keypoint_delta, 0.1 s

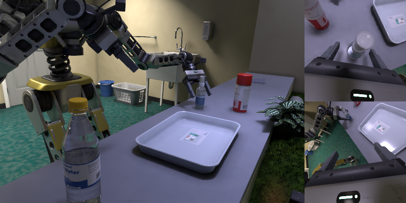R -78 59 647, 51 62 59, 48 36 -80, 110. L 237 247 979, 33 73 -60, -88 0 -47, 91. Camera 321, 1 28 96, 100 -3 0

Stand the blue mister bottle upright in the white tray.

L500501498536500519465500481
